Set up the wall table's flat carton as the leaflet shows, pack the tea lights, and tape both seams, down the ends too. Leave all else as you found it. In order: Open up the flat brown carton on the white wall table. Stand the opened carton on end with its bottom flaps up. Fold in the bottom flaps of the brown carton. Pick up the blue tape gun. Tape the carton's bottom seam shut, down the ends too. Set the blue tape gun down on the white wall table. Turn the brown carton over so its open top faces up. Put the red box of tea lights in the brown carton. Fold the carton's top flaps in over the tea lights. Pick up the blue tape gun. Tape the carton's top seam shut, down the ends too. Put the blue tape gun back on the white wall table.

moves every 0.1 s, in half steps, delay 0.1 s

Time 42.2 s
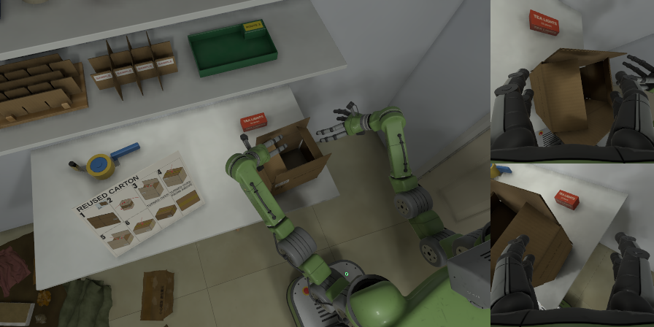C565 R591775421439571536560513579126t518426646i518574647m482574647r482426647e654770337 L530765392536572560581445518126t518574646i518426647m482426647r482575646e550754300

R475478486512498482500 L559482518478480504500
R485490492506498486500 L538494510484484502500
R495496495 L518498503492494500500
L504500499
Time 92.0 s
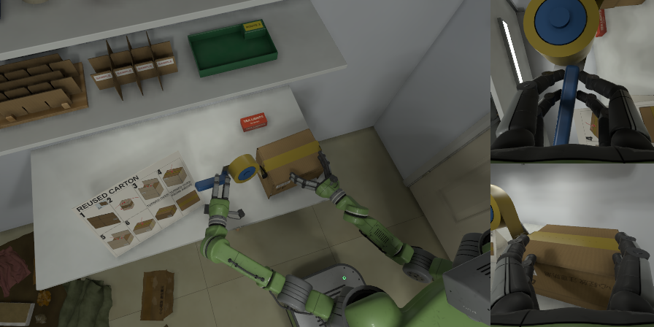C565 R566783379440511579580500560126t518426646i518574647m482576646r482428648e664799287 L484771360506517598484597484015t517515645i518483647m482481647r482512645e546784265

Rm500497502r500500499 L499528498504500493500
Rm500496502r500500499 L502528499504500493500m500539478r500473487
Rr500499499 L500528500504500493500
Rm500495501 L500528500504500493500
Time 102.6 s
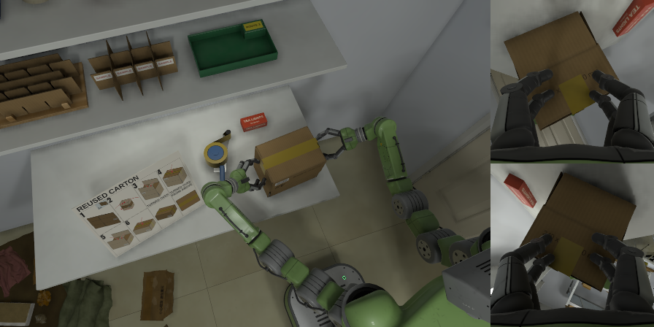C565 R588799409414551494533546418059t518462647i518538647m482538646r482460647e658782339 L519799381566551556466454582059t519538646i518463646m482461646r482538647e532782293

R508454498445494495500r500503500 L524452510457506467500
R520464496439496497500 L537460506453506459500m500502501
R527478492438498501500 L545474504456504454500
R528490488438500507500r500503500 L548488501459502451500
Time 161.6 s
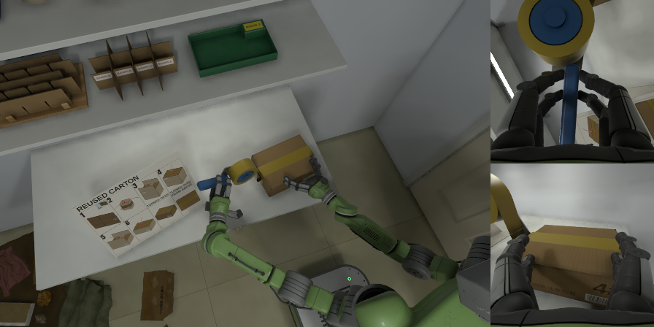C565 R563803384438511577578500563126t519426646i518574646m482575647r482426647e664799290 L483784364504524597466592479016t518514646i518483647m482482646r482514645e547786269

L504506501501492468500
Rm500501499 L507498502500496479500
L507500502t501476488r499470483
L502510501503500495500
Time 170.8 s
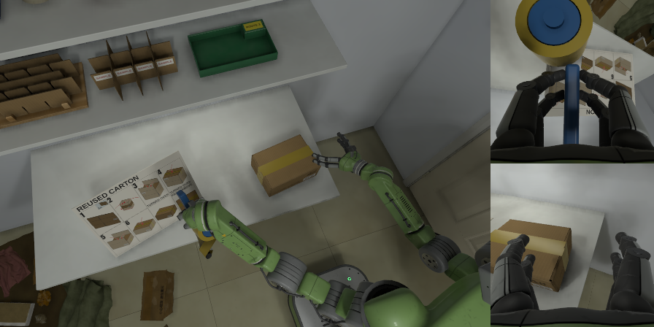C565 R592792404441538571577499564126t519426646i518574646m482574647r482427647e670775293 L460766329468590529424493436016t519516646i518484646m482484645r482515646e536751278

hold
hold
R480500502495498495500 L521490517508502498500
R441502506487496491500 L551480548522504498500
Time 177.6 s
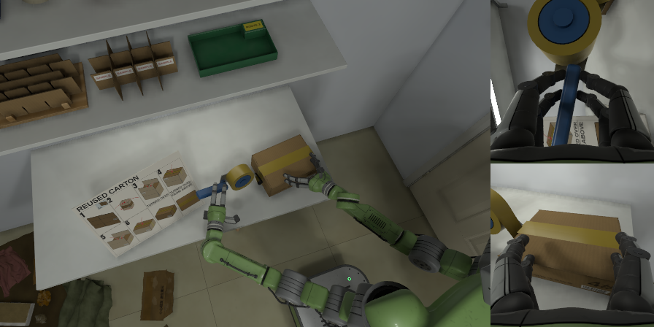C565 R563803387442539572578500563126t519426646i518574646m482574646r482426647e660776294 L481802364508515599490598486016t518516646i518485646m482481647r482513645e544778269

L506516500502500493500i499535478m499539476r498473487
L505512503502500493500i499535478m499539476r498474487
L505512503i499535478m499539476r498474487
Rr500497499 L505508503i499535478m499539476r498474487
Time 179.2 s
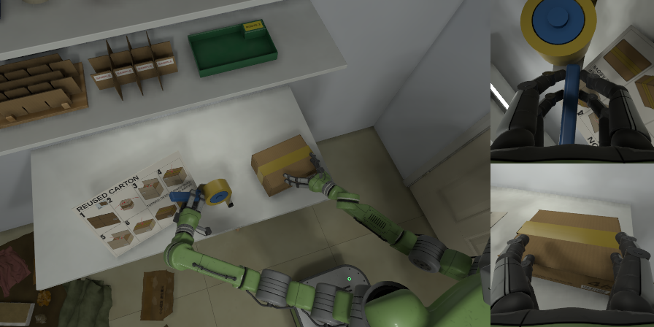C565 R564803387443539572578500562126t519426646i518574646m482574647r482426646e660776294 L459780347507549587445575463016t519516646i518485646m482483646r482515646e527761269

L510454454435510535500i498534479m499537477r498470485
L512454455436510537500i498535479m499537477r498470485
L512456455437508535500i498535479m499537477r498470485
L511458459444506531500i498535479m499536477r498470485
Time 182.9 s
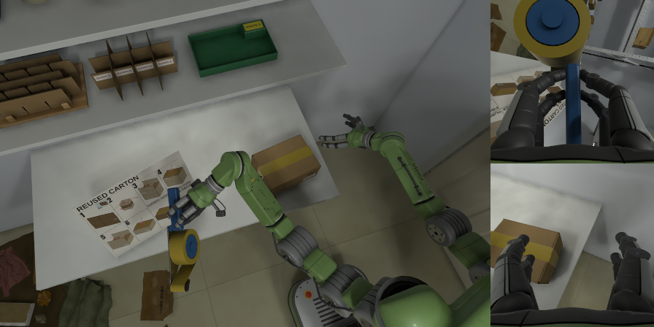C565 R601777418445560559573500568126t519426646i518574646m482574647r482426646e665746310 L453742317426542447472410468016t519516647i518485646m482485645r482517646e545743295

R580492531503498503500 L498492478454498536500
R548496515 L500496485473500522500
R518496503502500501500 L502496493488500510500t499475487i499534480m499532482r499466482
hold
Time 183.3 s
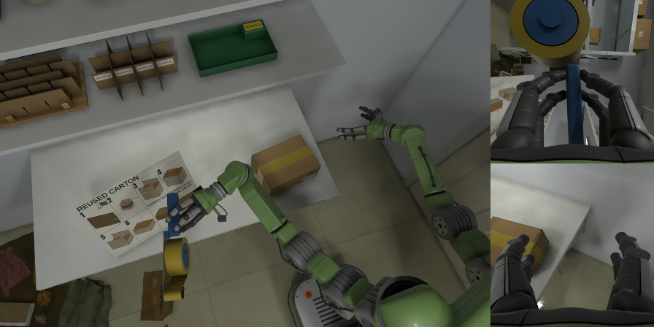C565 R616776425443558558572501570126t519426646i518574646m482574647r482426646e670746313 L451740313422505438496400496015t519516647i518485645m482486644r482517647e549750292

R501498498500500500500
hold
Li499534481m499532482r499465481
hold
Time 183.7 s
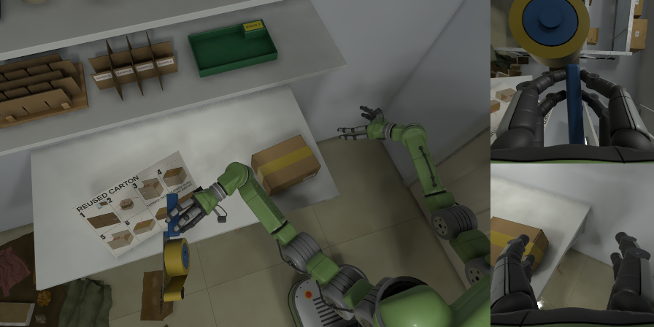C565 R616776425443557559572500570126t519426646i518574646m482574647r482426646e670746313 L451740313422504438497400497015t519516647i518485645m482486644r482517647e549750292

Re499502504 Le501488502
hold
hold
L503498497496500501500
hold
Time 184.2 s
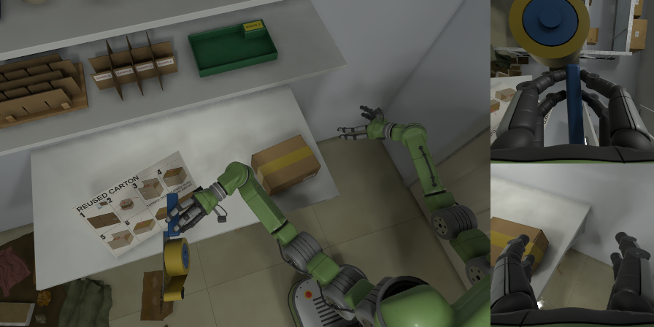C565 R616776425443557559572500570126t519426646i518574646m482574647r482426646e670746313 L451740313422504438497400497015t519516647i518485645m482486644r482517647e549749292

Lt500474487i499533482m499531483
hold
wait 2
L502496499
L502498501r499464480
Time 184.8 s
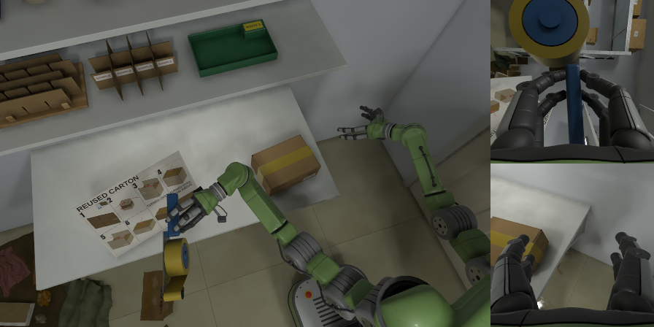C565 R616776425443557559572500570126t519426646i518574646m482574647r482426646e670746313 L451740313422503438498400498015t519516647i518485645m482486644r482517647e549749292

L501498502
L501496504
hold
L506494498
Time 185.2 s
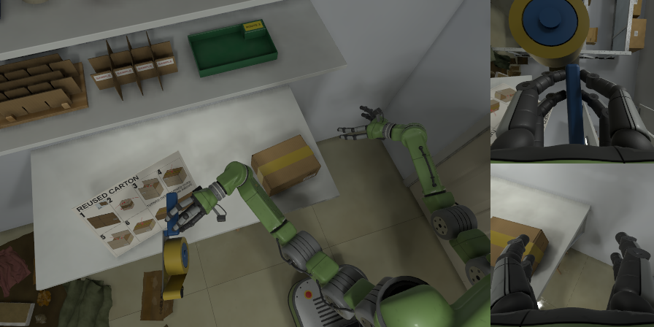C565 R616776425443557559572500570126t519426646i518574646m482574647r482426646e670746313 L451740314422503438498400498015t519516647i518485645m482486644r482517647e549749293

L507494494
L509494493
L507494494
hold
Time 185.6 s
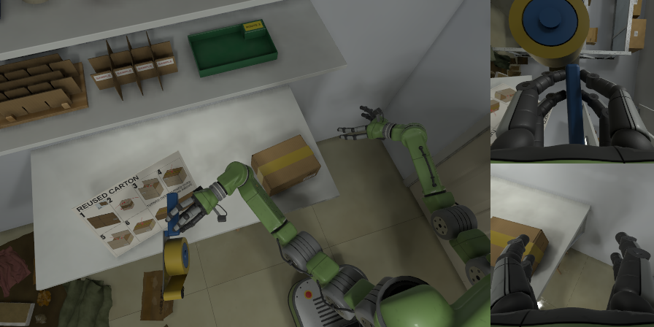C565 R616776425443557559572500570126t519426646i518574646m482574647r482426646e670746313 L451740313422503438498400498015t519516647i518485645m482486644r482517647e549749292

hold
hold
Lt500474486i500533483m500530484r500464479
hold
L503496497
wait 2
L494492523
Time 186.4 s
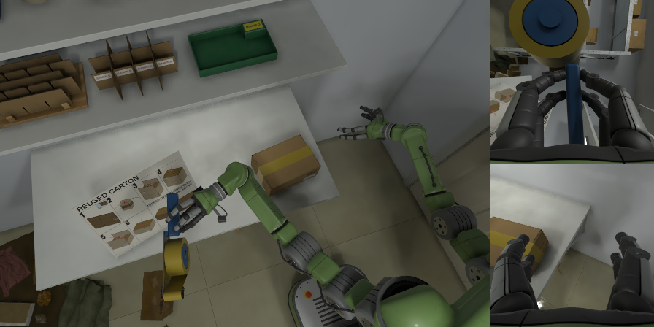C565 R616776425443557559572500570126t519426646i518574646m482574647r482426646e670746313 L451740313422503438498400498015t519516647i518484645m482485644r482517647e549749292

L487488543
L490488538
hold
L504496499
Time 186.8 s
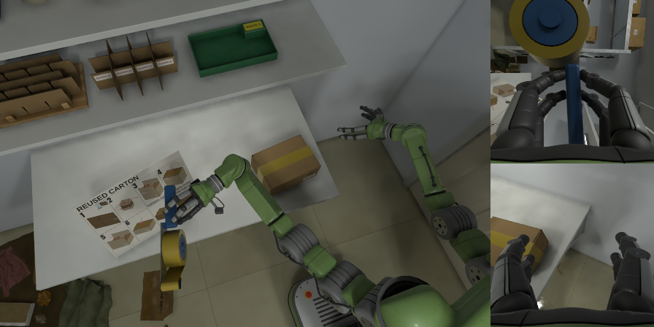C565 R616776425443557559572500570126t519426646i518574646m482574647r482426646e670746313 L449739319422503438498400498015t519516647i518484645m482485645r482517647e546744297

hold
hold
hold
B500501499
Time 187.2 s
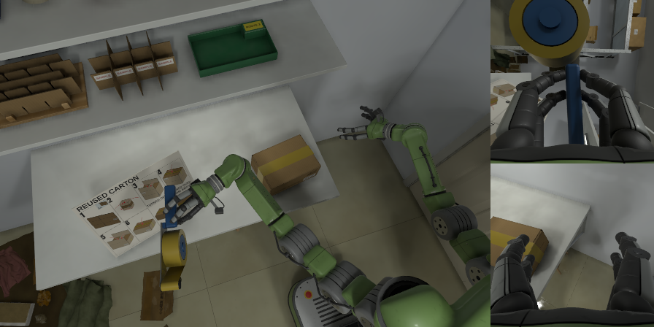C565 R617776425443557559572500570126t519426646i518574646m482574647r482426646e670746313 L449739319422503438498400498015t519516647i518484645m482485645r482517647e546744297

Lm500530485r500463478 B502505498
B504510497
B506517496
B508523494
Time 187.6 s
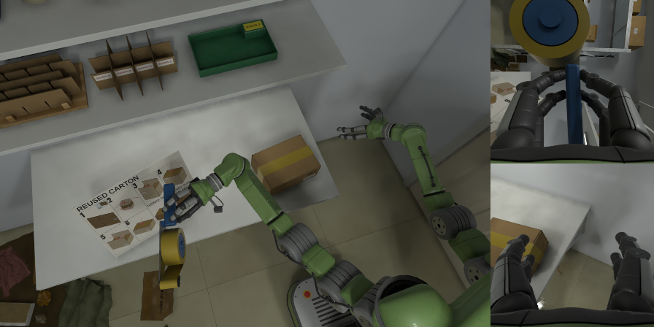C565 R616776425443557559572501569126t519426646i518574646m482574647r482426646e668746313 L448739321421503438498400498015t519516646i518484645m482485645r482517647e544744298

B510529492
B512533490
B514538489
B516543487
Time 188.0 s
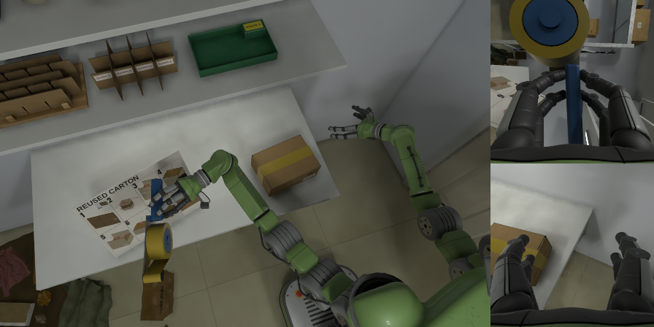C565 R606776426444557560574500568126t519426646i518574646m482574647r482426646e658746312 L436739325420503440498400498015t519516646i518484645m482485645r482517647e534744300

B518548486
Li500532484 B519551485
B520555485
B522558483
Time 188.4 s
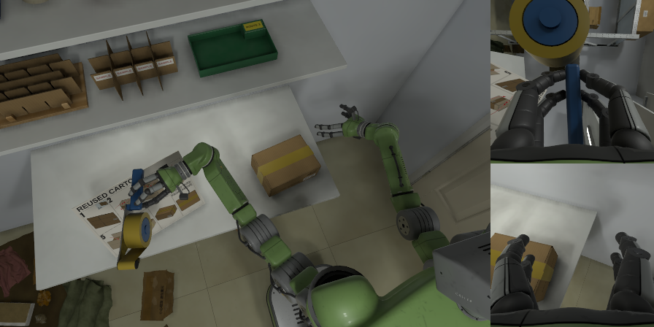C565 R593776428447557562576501565126t519426646i518574646m482574647r482426646e640746312 L419739334417503444498400498016t519516646i518484645m482485645r482516647e516744305

B523561482
B524564481
B524566481
B525567481
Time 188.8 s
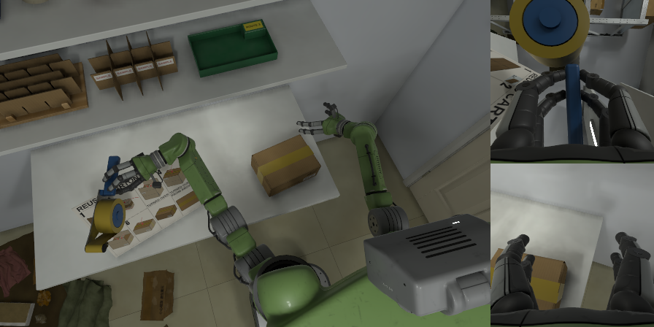C565 R575776431450557565580500561126t519426646i518574646m482574647r482426646e617746313 L396739347415503448498400498016t519515646i518484645m482485645r482516647e493744312

B525568481
B525568481
B525567480
Lt499474486r500463477 B525566480
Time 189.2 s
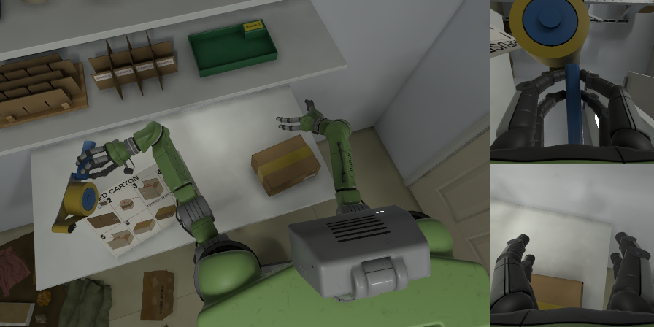C565 R555776436454557568583500556126t519426646i518574646m482574647r482426646e591746316 L372739361412503453497400498016t519515646i518484645m482485645r482516647e467744321

B525566481
B524565482
B523562482
B522559482
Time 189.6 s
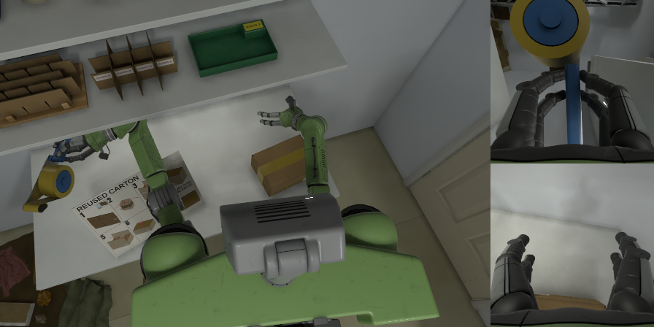C565 R537776441458557570586500551126t519426646i518574646m482574647r482426646e567746319 L350739377410503458497400499016t518515646i518484645m482485645r482516646e442744332

B521556484
B520553485
B518549486
B516544487
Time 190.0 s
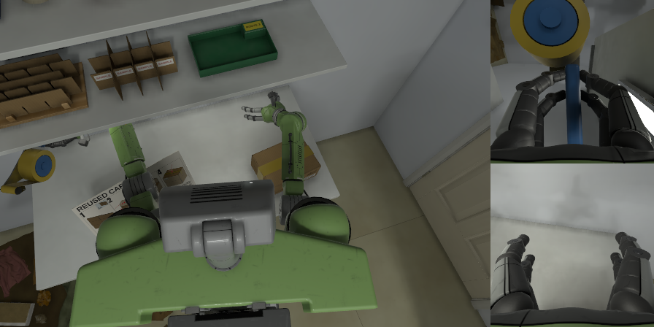C565 R522776447461557572588500547126t519426646i518574646m482574647r482426646e545746324 L332739391408503462497400499016t518515646i518484645m482485645r482516646e422744342

B515540489
B513536490
B511530491
B508524493
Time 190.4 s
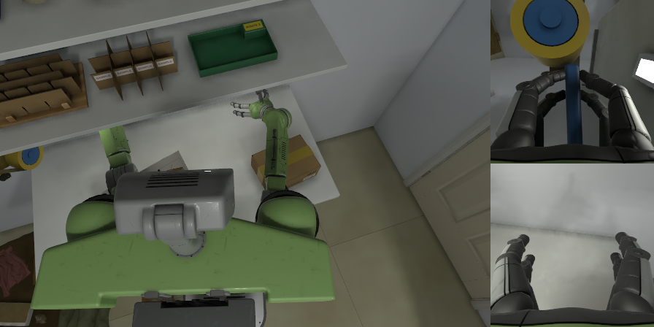C565 R512776451463557573589500545126t519426646i518574646m482574647r482426646e530746328 L320739401407503465497400499016t518515646i518484645m482485645r482516646e407744350

B507518495
B505513496
B503507498
hold
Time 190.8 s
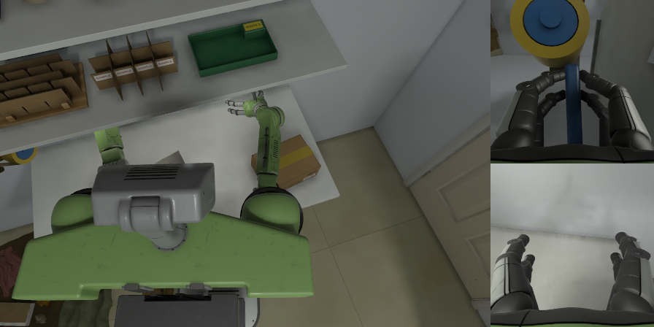C565 R507776453464557574590500543126t519426646i518574646m482574647r482426646e523746330 L315739406406503466497400499016t518515646i518484645m482485645r482516646e401745354

hold
hold
hold
Lt500473485i500532485m500530486r500463476
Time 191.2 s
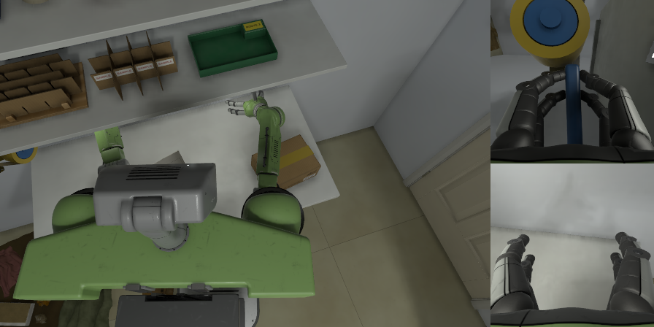C565 R507776453464557574590500543126t519426646i518574646m482574647r482426646e522746330 L315739406406503466497400499016t518515646i518484645m482485645r482516646e400744354

hold
hold
Lt500475486i500534483m500532483r500464477
hold
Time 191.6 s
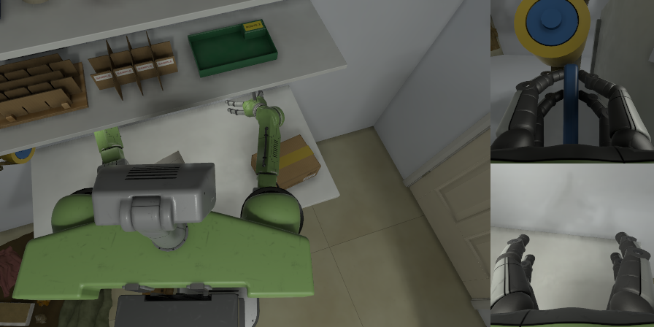C565 R507776453464557574590500543126t519426646i518574646m482574647r482426646e522746330 L315739406406503466497400499016t519514646i518482646m482483646r482515645e400744355

hold
L527532509482504480500
L550572521466506462500
L564594527459510451500m500533483r500465479
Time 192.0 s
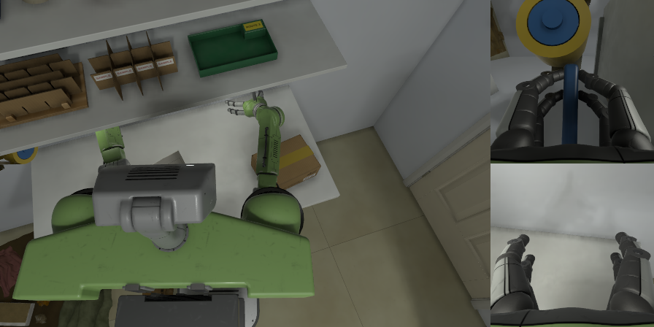C565 R507776453464557574590500543126t519426646i518574646m482574647r482426646e522746330 L319747408406512467484402510016t519514646i518482646m482483646r482515645e402744355

L563590525459514451500
L565592523459516451500
L564590521460518453500
L568592518461520453500
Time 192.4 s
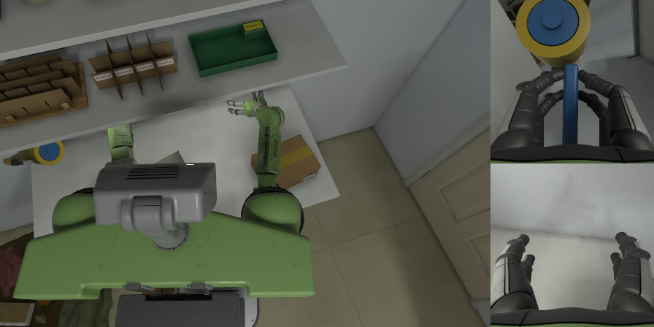C565 R507776453464557574590500543126t519426646i518574646m482574647r482426646e522746330 L330765414410532470458416535016t519514646i518482647m482483646r482515645e405744356

L567590516463522452500
L570590513463524452500
L571588509464524454500i500536481
L572590504466526454500
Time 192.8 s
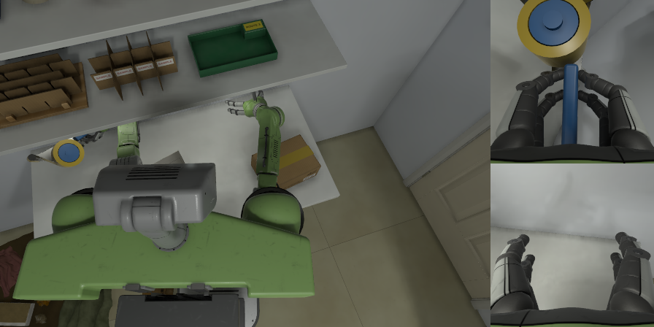C565 R507776453464557574590500543126t519426646i518574646m482574647r482426646e522746330 L344785418420554473442445561016t519514646i518482647m482483646r482515645e408743358

L568592499466526454500
L562592497469530451500
L552590493471530450500
L537582491479530454500
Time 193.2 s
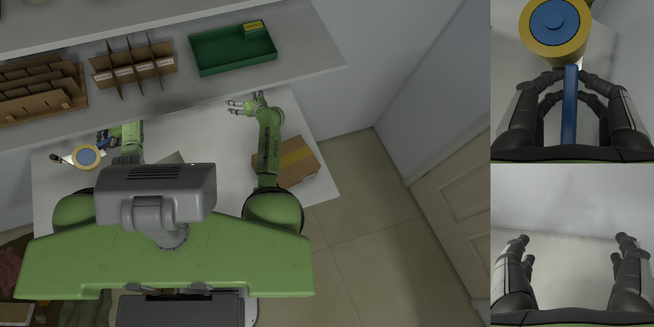C565 R507776453464557574590500543126t519426646i518574646m482574647r482426646e522746330 L358805418437573474444481581016t519514646i518482647m482483646r482514645e410743360

L521568492485526461500t500476487i500537480r500467480
L509562493493516477500
L503558495
L501546498
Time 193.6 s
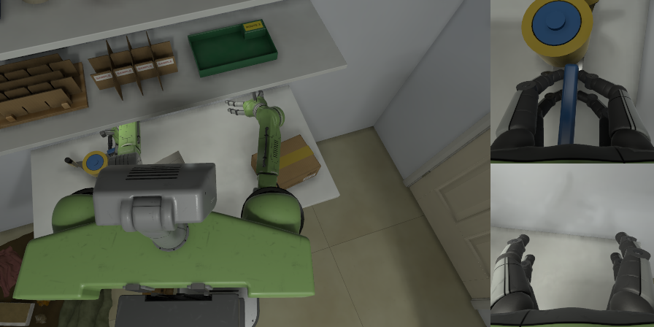C565 R507776453464557574590500543126t519426646i518574646m482574647r482426646e522746330 L362821417452584475455500589016t519514646i518482647m482483646r482514644e407743360

L501530498499500502500i500537479m500535482r500468482
L501512498
hold
Lm500535480
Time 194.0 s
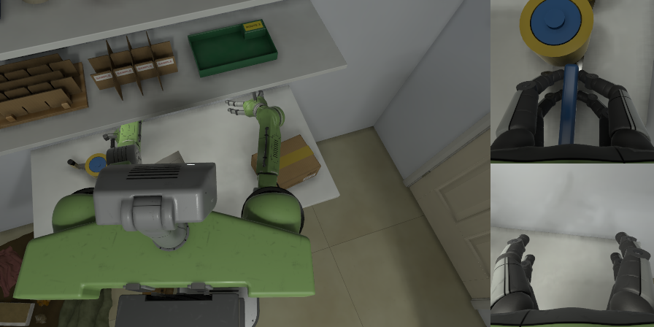C565 R507776453464557574590500543126t519426646i518574646m482574647r482426646e522746330 L362827418451583474455501589016t519514646i518482647m482482647r482514645e406739366

L502496493502500499500
hold
hold
L501500496502500499500t500482491i500529486m500528487r500475488
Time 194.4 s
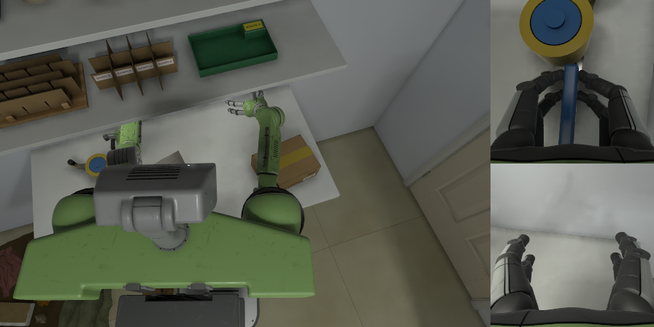C565 R507776453464557574590500543126t519426646i518574646m482574647r482426646e522746330 L362827418451584475455500589016t519514646i518482647m482482646r482514645e407740365

L501502496t500494498i500511497m500510497r500491497
L501500496t500501500i500499500m500499500r500500499
Li500498500m500499500r500501500
L501496496t500500499i500497500m500499500r500501499
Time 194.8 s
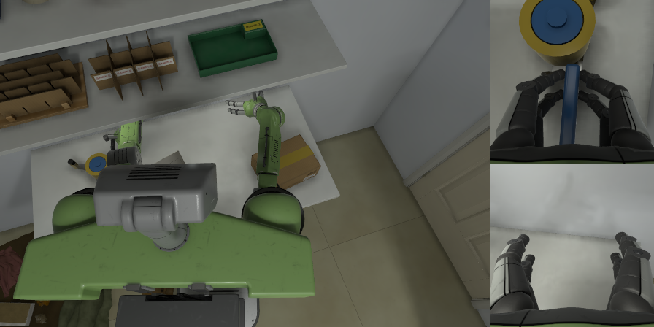C565 R507776453464557574590500543126t519426646i518574646m482574647r482426646e522746330 L362827418451584475455500589019t518517647i518482647m482481647r482516645e407740365

L501488496t500501499i500497500m500499500r500501500
L503462497t500505499i500495500m500496499r500505500
L503434497501498502500t500512500i500490500m500489499r500512501
L499416496504488515500t500517501i500486500m500485500r500518502
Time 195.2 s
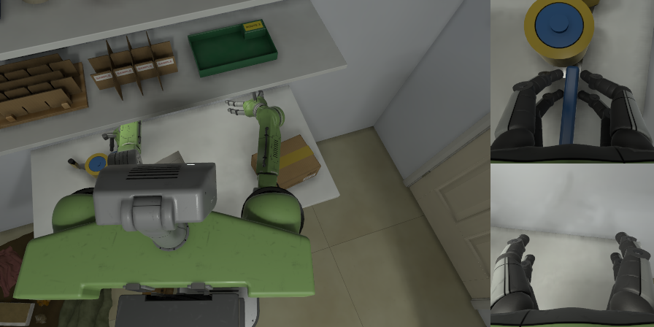C565 R507776453464557574590500543126t519426646i518574646m482574647r482426646e522746330 L362823418451584476455500589028t518521646i518477647m482478647r482519645e407742363

L489410497509480531500t500515501i500486500m500486500r500517501
L473406501517472543500e515498500
L461410503521470546500m500496500
L471440500516478533500
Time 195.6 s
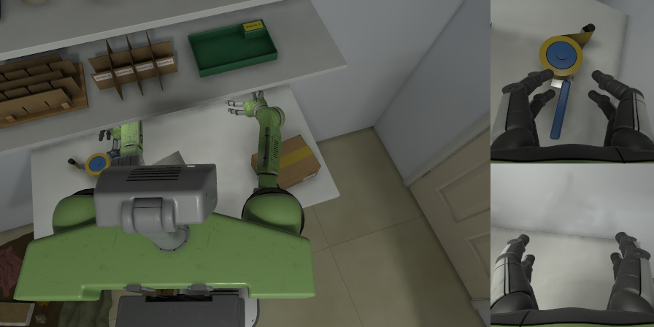C565 R507776453464557574590500543126t519426646i518574646m482574647r482426646e522746330 L358805418438574474444481581059t518538647i518463647m482463647r482537647e410743359

L487474499
hold
hold
hold
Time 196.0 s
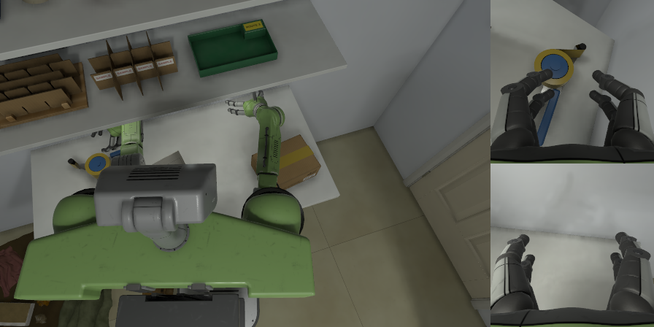C565 R507776453464557574590500543126t519426646i518574646m482574647r482426646e522747330 L355800418432568473441472576060t518538647i518462647m482462647r482538646e410743360

hold
hold
L499500496
hold
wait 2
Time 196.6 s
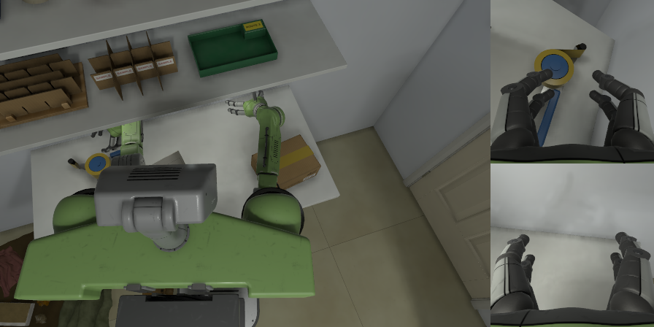C565 R507776453464557574590500543126t519426646i518574646m482574647r482426646e522747330 L355800418432568473442472576060t518538647i518462647m482462647r482538646e410743360

hold
hold
hold
hold
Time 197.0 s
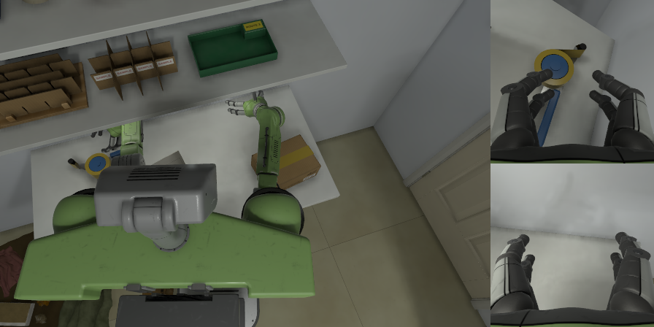C565 R507776453464557574590500543126t519426646i518574646m482574647r482426646e522747330 L355800418432568473442472576060t518538647i518462647m482462647r482538646e410743360

hold
hold
hold
hold
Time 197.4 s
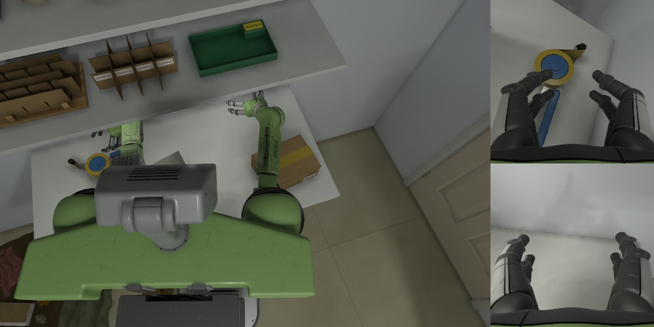C565 R507776453464557574590500543126t519426646i518574646m482574647r482426646e522747330 L355800418432568473442472576060t518538647i518462647m482462647r482538646e410743360

done
